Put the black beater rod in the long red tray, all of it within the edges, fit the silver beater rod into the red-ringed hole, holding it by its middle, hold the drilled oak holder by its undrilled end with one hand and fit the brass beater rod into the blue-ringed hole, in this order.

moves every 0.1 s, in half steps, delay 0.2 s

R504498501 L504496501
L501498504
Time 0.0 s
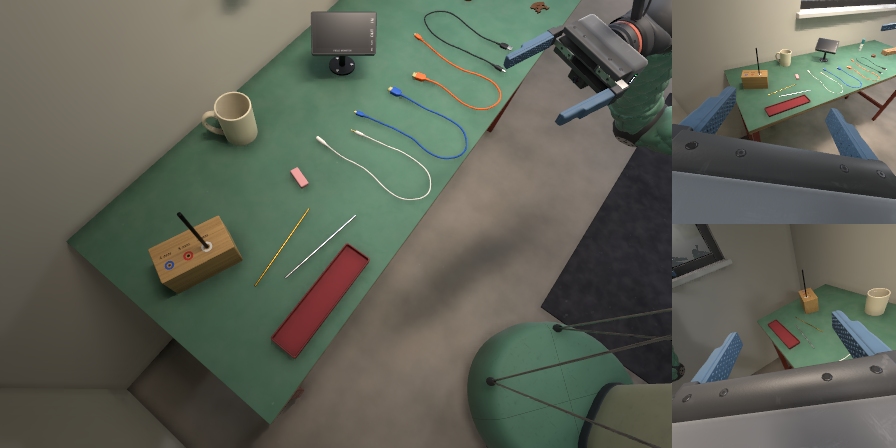C566 R573603346411518459459503591110e698688399 L526596204461526589592519535110e579701136

L496500511500498500495
L488506526497496497500
L477512540497492495493
L465518560496490493500
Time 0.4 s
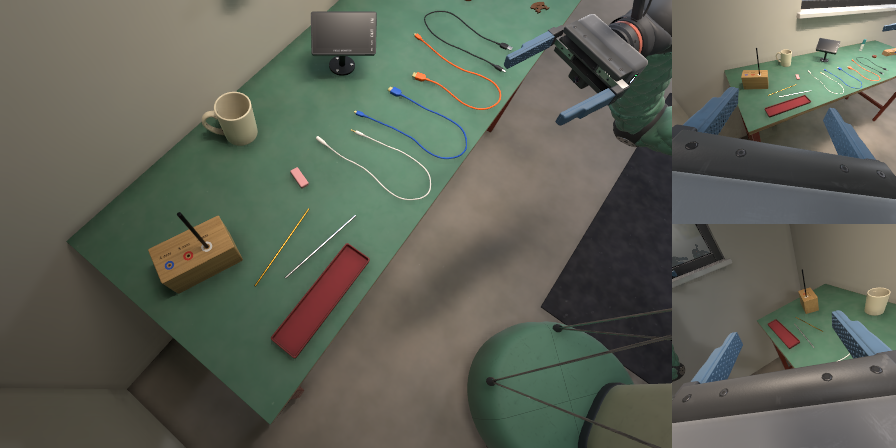C566 R573603346411519459459503591110e698688399 L525596205461526588592518535105e579701136

L456522574496486493494
L450526584494484491500
L449528588494482491493
L448528591496482491500e457474510
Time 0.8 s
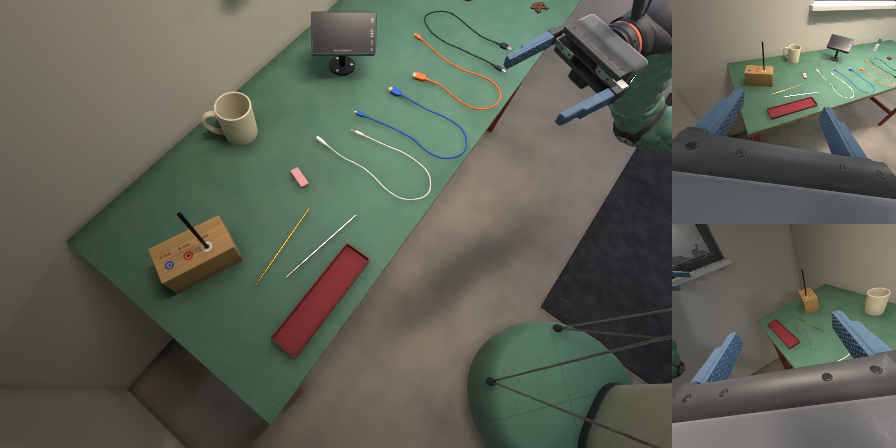C566 R573603346411519459459503591110e698688399 L516601218456531584590514542092e576699135

L446528591496482491493e448472516
L444528593495482489500e443470522
L446528591496482491493e441468528
L446528593496482491500e440472541
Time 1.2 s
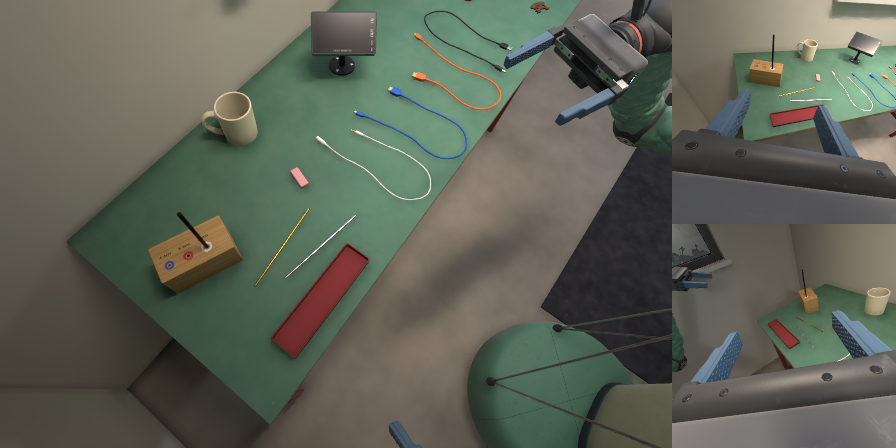C566 R573604346411519459459503591110e698688399 L504608237448538577585510552078e568693136

L446530591496482491493e441478553
L446528591496482491500e440482566
L446528591496480493493e444488575
L444528593496480493500e445494589
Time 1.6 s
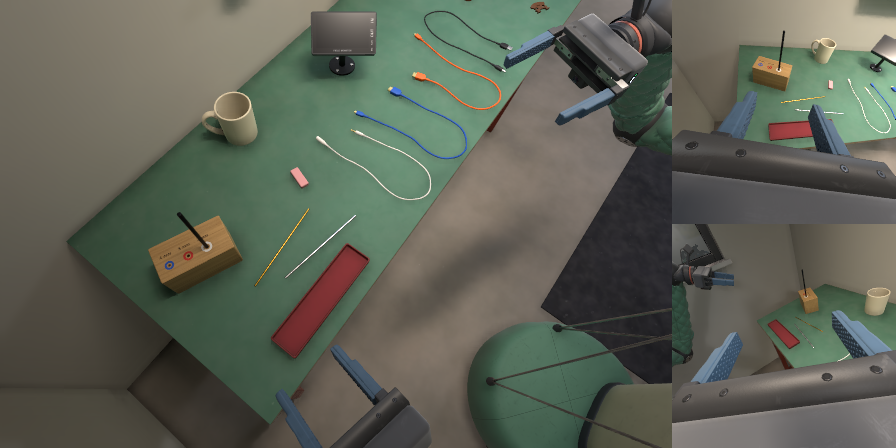C566 R573603346411519459459503591110e698688399 L492614256442544569578506562064e556687143

L446526591496480493493e453498596
L446528593498480492500e459502604
R504496499 L446526591498482492494e463502605
L446528591496482493500e468502608
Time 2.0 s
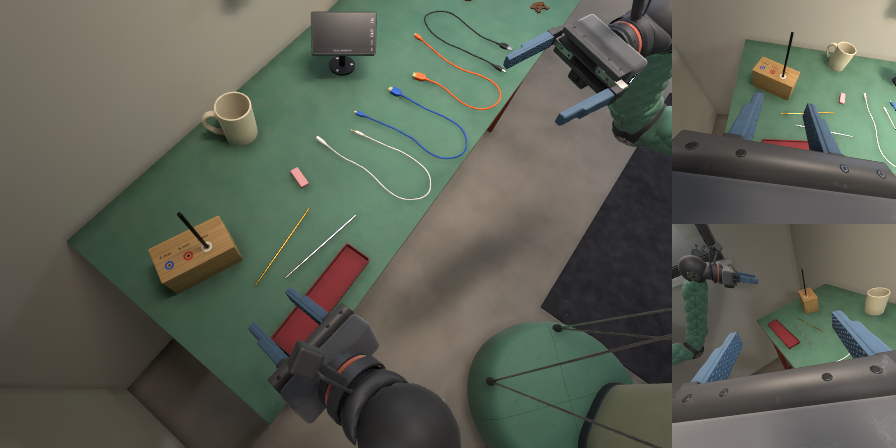C566 R573604346411519459459503591110e698688399 L480621274436549559569503572050e545685159

L443528590497480495497
L442534584497480495500
L440544574498480492500
L442548557498482492500e484488553
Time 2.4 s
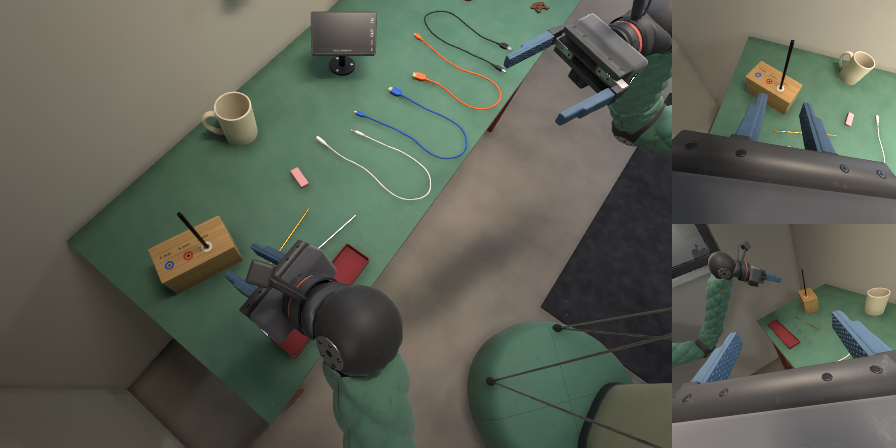C566 R573603346411519459459503591110e698688399 L468628293431554549559502581041e538685179

L449548543499486494500e475470516
L457538527499488496500e472462496
L473526515500492498500e480472494
L485512508500496498500e488484501
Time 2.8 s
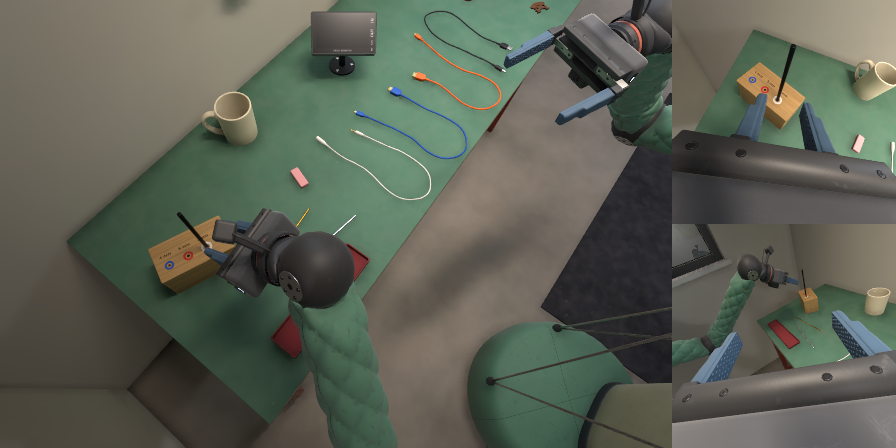C566 R573603346411519459459503591110e698688399 L456638304429558540549500587041e534682189

Le495494503
hold
hold
hold
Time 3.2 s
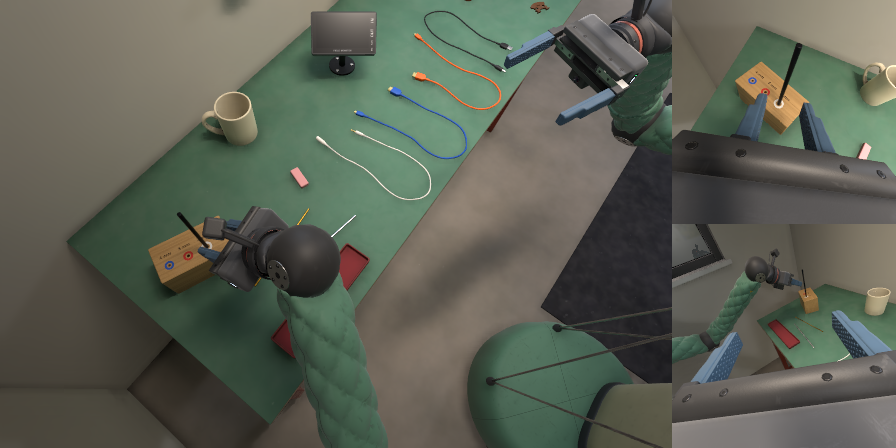C566 R573603346411519459459503591110e698688399 L453641305429559538547500588041e531678187

hold
hold
L504494499
L504492499
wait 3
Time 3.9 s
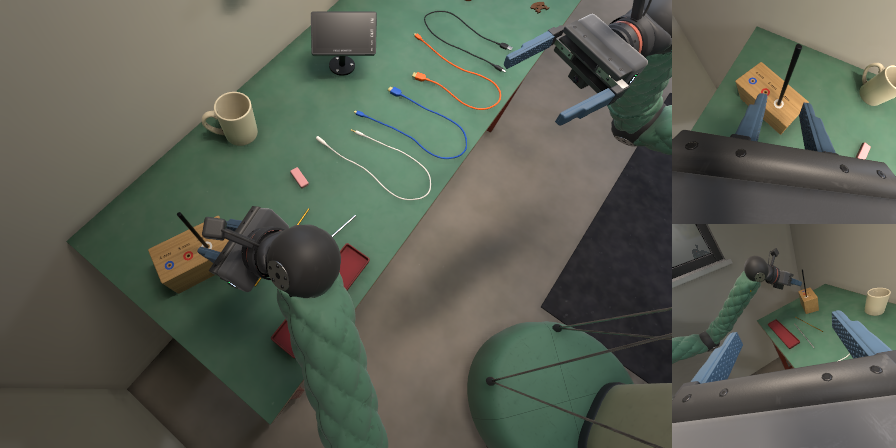C566 R573603346411519459459503591110e698688399 L453641305429559538547500588041e531678187

L500504502500500500497
L495514505500500500493
L488532509
L482544510500500502488
L479548513
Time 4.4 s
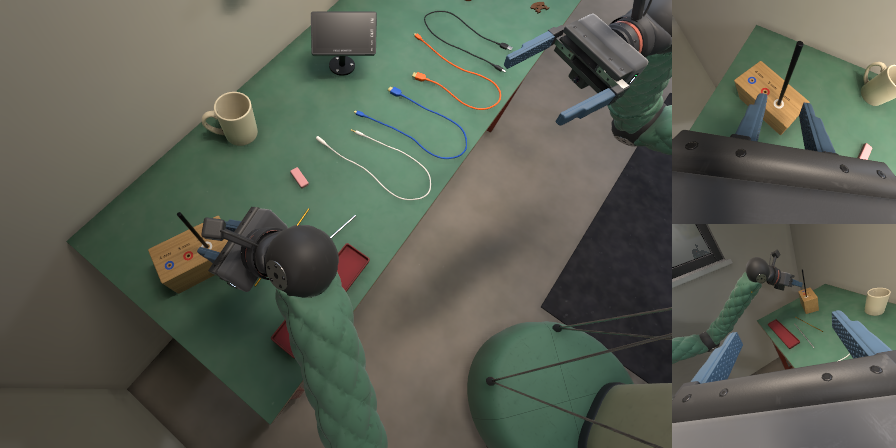C566 R573603346411519459459503591110e698688399 L453642306429560538547500588041e532678187

L475542514500500500495
L475530514
L475524514
L482514512
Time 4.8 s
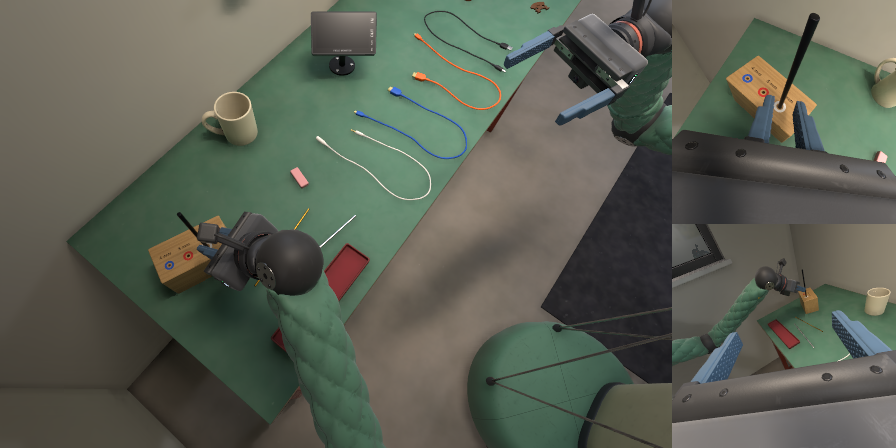C566 R573603346411519459459503591110e698688399 L447653309429560538547500588024e533681188

L490506509
L497500503
L500498500500500502497
hold
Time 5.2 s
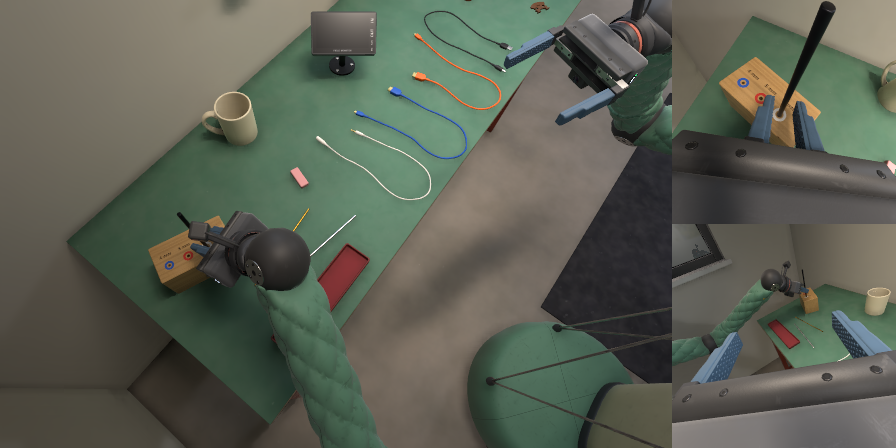C566 R573603346411519459459503591110e698688399 L443656311429560538547500588024e533681190

hold
L502496500500500500479
hold
hold
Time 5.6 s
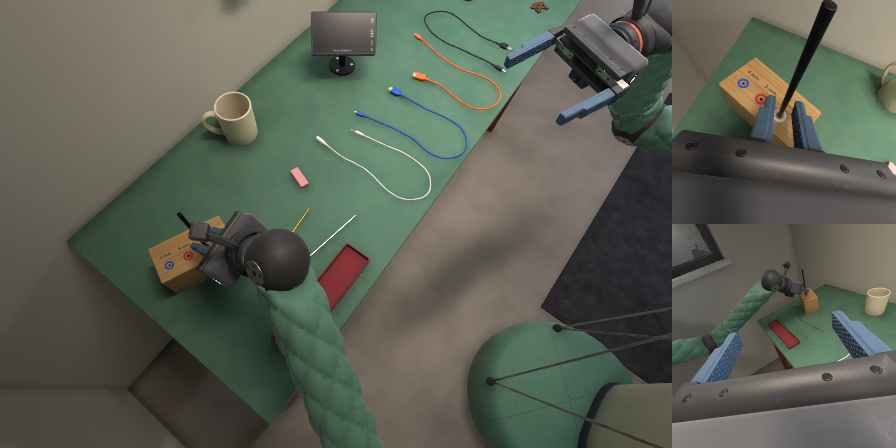C566 R573603346411519459459503591110e698688399 L443656311429559538547500588011e533681190

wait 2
L502486500
L504474499
L504452499
L502436500
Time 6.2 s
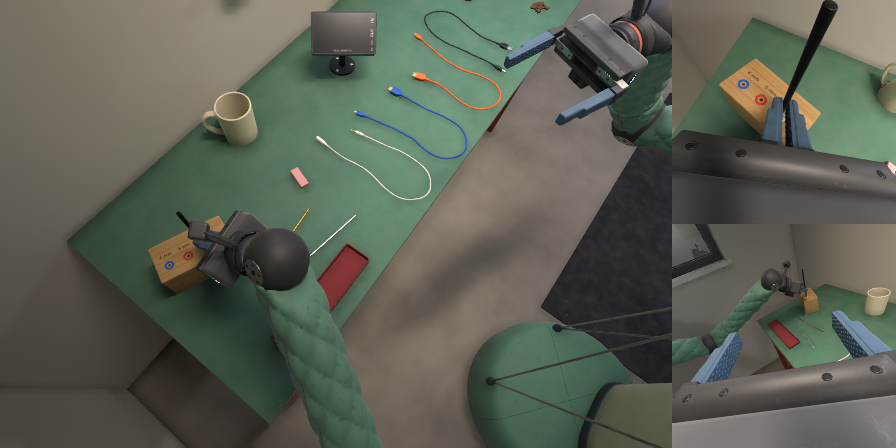C566 R573603346411519459459503591110e698688399 L443655311429559538547500588006e533681190

L502422500e474464521
L504424499e464444504
L509426496494500501500e463440499
L517438492486502503500
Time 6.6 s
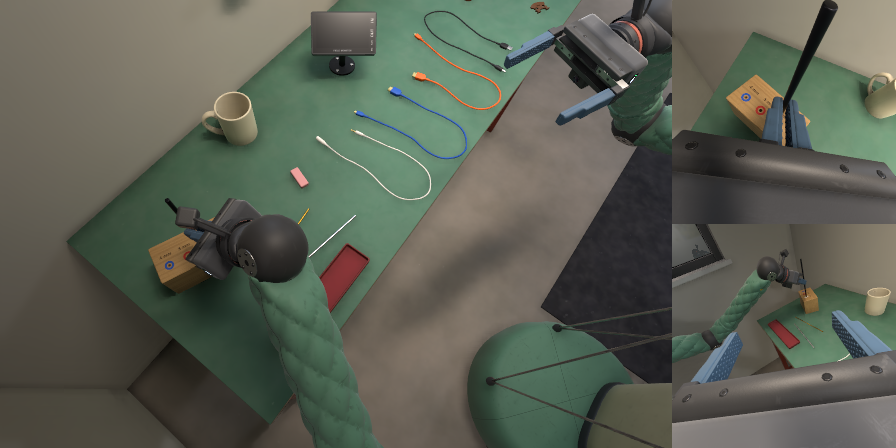C566 R573603346411519459459503591110e698688399 L443643311429559538547500588006e530676192

L530458489473506506500
L541474484461510509500e470440485
L551490480449512510500e463420468
L556498474445514509500e462404462
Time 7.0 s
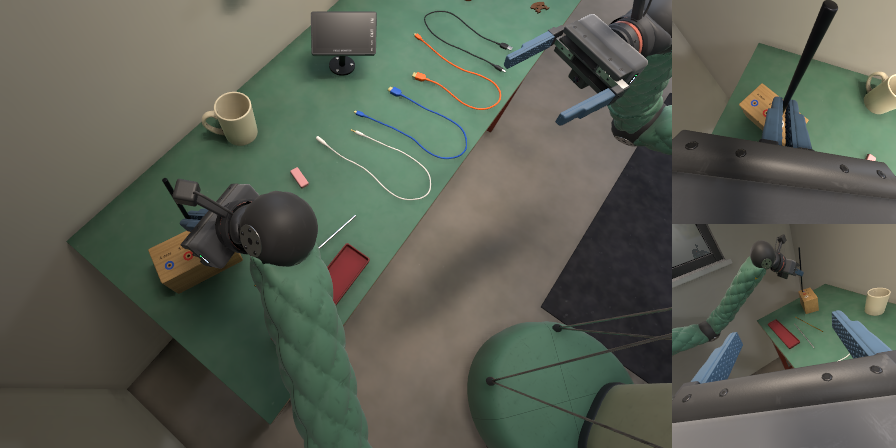C566 R573603346411519459459503591110e698688399 L447633309428561532549513586006e523665191

L556506474444516505500e466404469
L554508477445518501500e467394473
L555514479444518497500e468388485
L552516477443520493500e474398494
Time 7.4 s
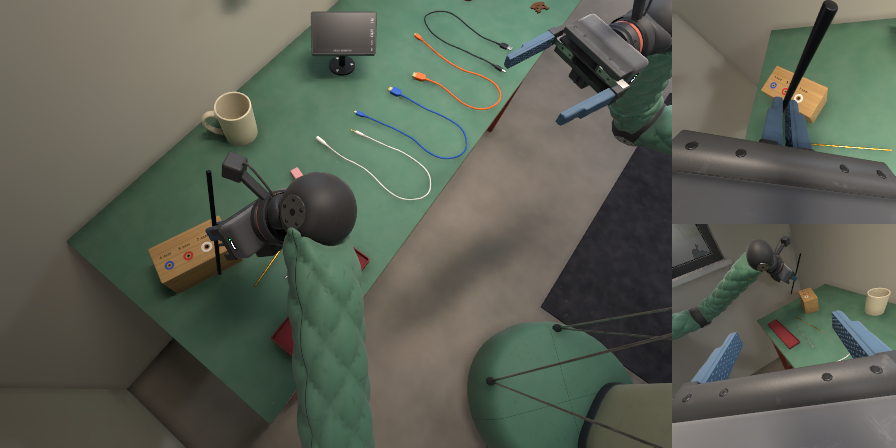C566 R573603346411519459459503591110e698688399 L457634304426566514555547569006e516647182

L551520480444520491500e480414503
L551524480446522488500e482412512
L549528480447522486500e485420516
L547530481448524481500e489434521
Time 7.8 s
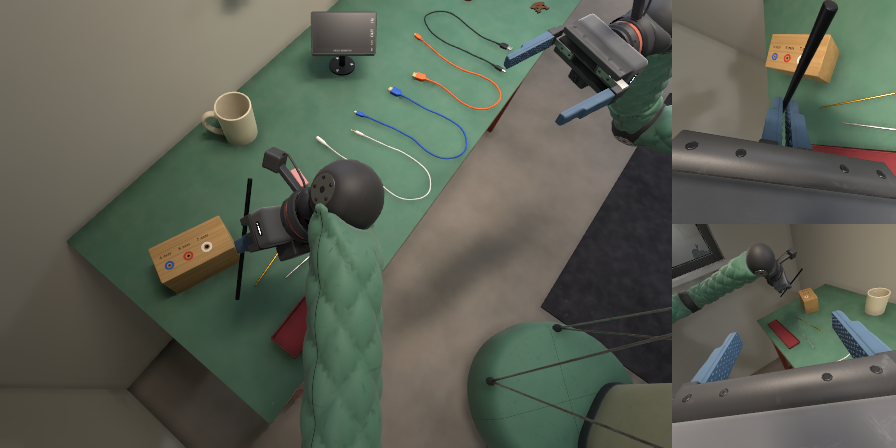C566 R573603346411519459459503591110e698688399 L467638300430571497565566537006e511626178

L545534481450524479500e491440523
L545538483451526477500e492440527
L543542484453526474500e492442529
Re494506499 L544546485454528470500e494440534
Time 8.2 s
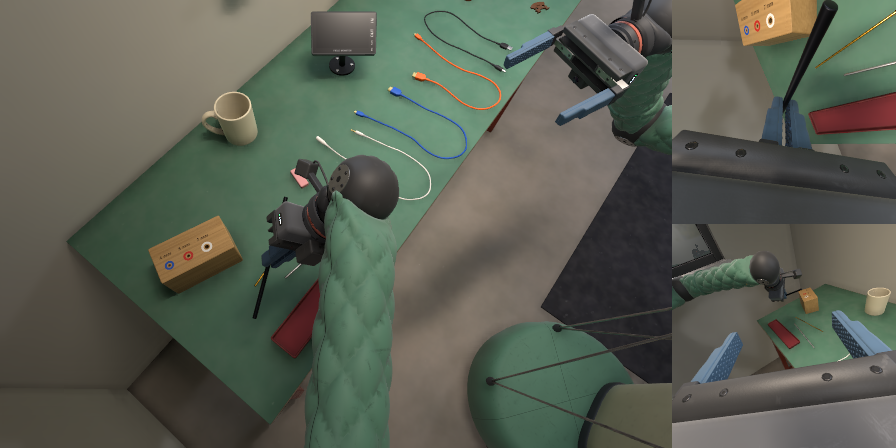C566 R573603346411519459459503591110e698688399 L476646296437575481577564501006e509610179

L544546485456528469500e496428542
L544544485459528467500e498424542
L543546484461528466500e499448546
L539544484463526466500e499464546
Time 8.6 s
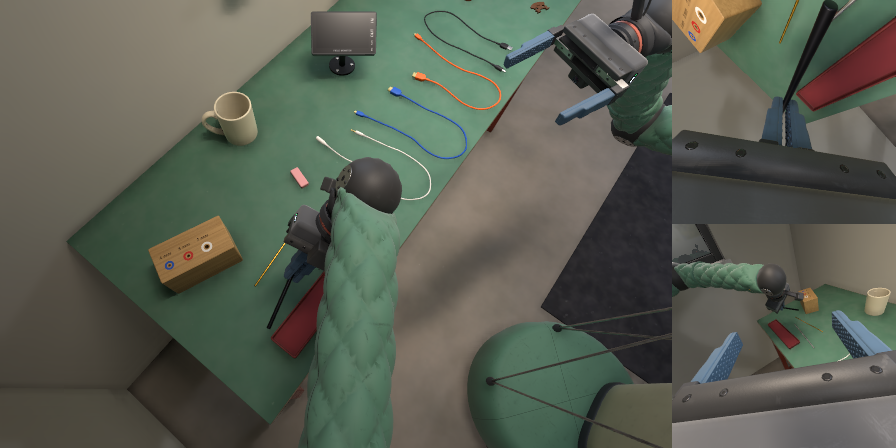C566 R573603346411519459459503591110e698688399 L485656293448579468584542467006e508597184

L536548485468524469500e498484544
L530546489475520473500
L522550491483516479500
L515550494489510486500
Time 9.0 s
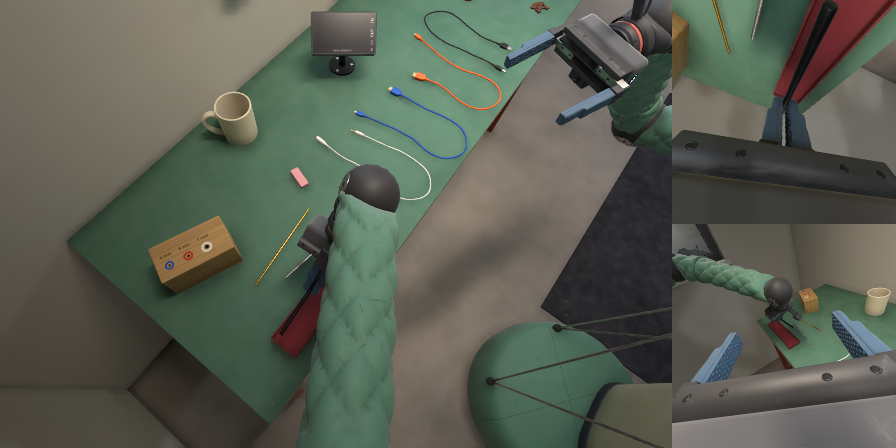C566 R573603346411519459459503591110e698688399 L492666290459580457582512445006e508587191

L510546498494506493500
L506540501
L504528499
L502514500
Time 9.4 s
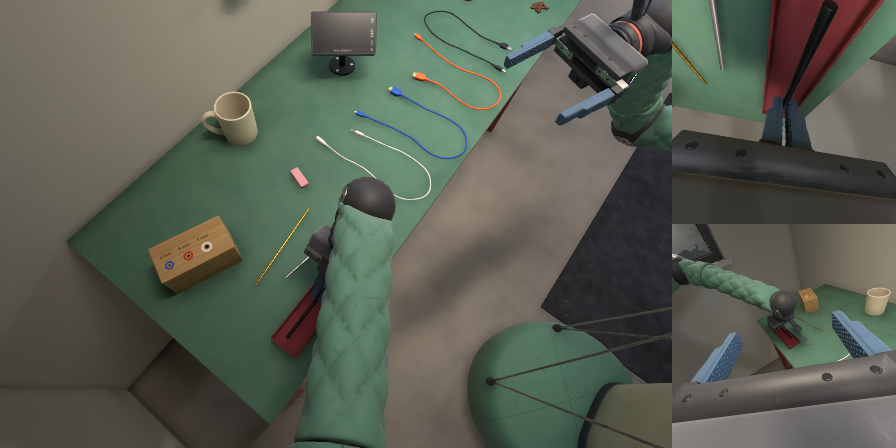C566 R573603346411519459459503591110e698688399 L495676289463581453579500439006e507591194

L502504500
hold
hold
hold
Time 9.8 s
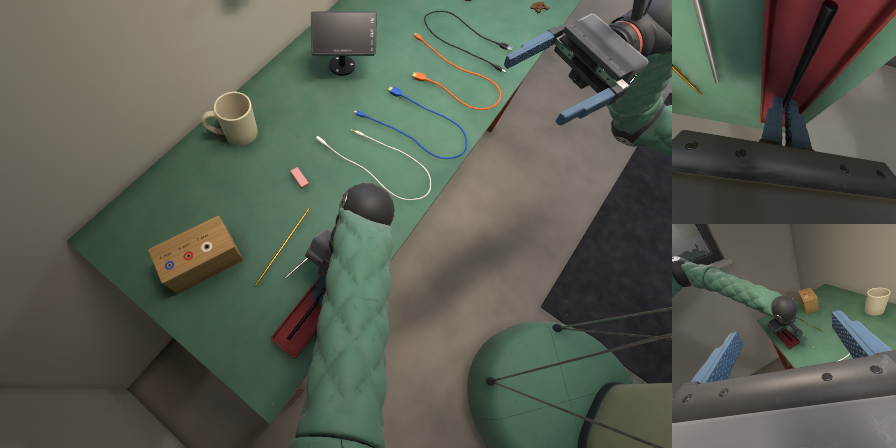C566 R573603346411519459459503591110e698688399 L495680289463581453579500439006e507593195

L502498500
L502502500
L502504500500500498500
L502506500
L502506500
L502506500
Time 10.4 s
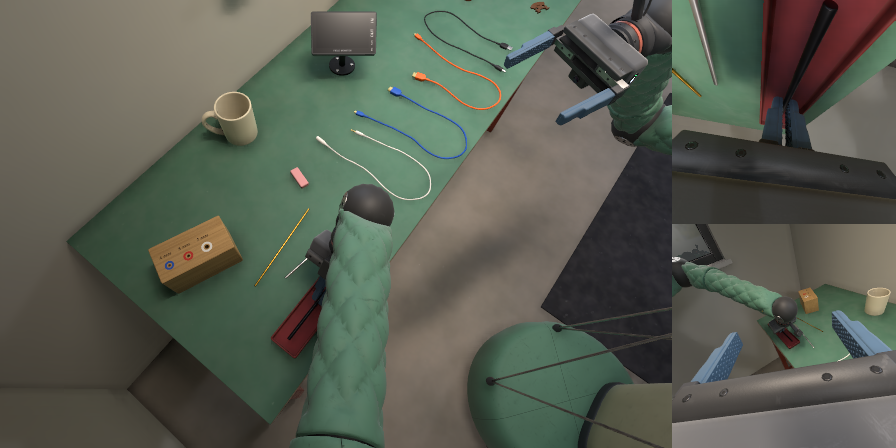C566 R573603346411519459459503591110e698688399 L495681289464581453579500439006e507594195

L502496500
hold
hold
hold
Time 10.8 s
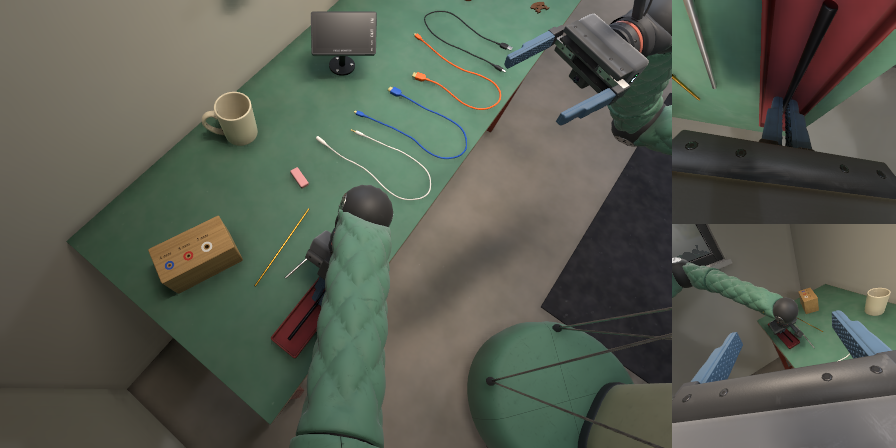C566 R573603346411519459459503591110e698688399 L495682289464581453579500439006e507595195

hold
hold
L502496500500500500516
hold
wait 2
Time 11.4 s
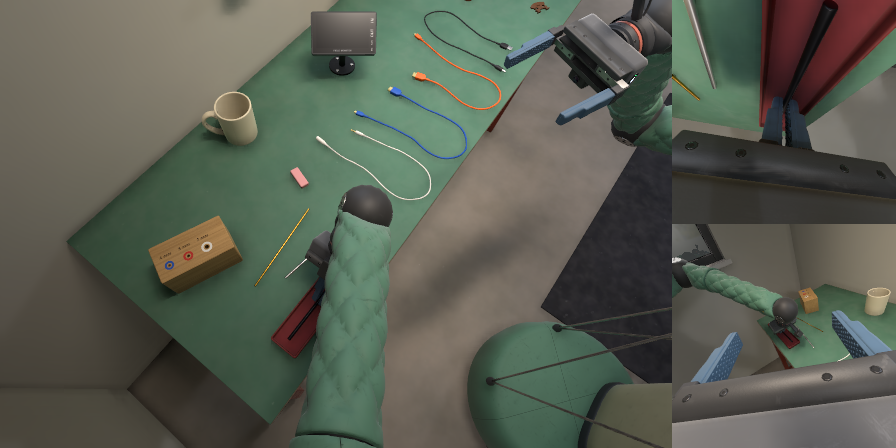C566 R573603346411519459459503591110e698688399 L495682289464581453579499439014e507595195

hold
L502490500
L502478500
L502458501502500500500
L503444503505500497500
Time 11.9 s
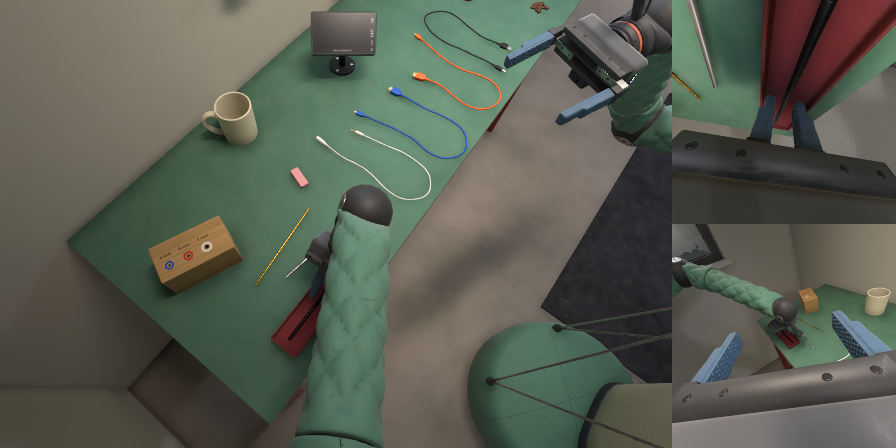C566 R573603346411519459459503591110e698688399 L495681289464581453579499439022e507594195

L505444511511500487500
L505460521521500476500
L505480532531502466500
L507494537538504460500
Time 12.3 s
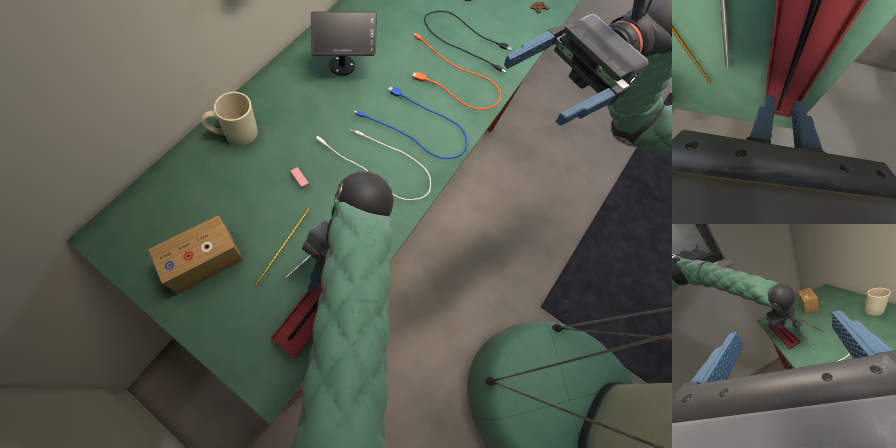C566 R573603346411518459459503591110e698688399 L495671291469585458579498438022e507591192

L508498541541504457500
L508498543545504454500e503534468
L509496545545504456500e502540473
L509494545547504456500e503546477
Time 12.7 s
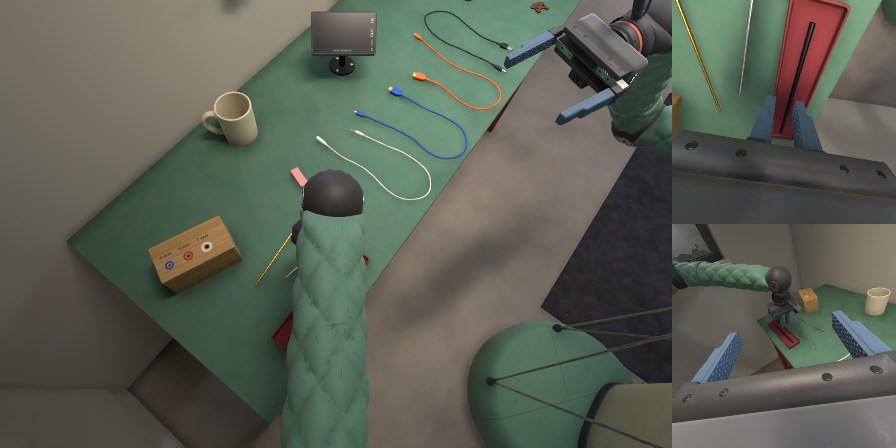C566 R573603346411519459459503591110e698688399 L496670298494598483576493435022e508595184

L509494545548504458500
L506494544546504460500
L509490545548504460500
L506488544548502460500
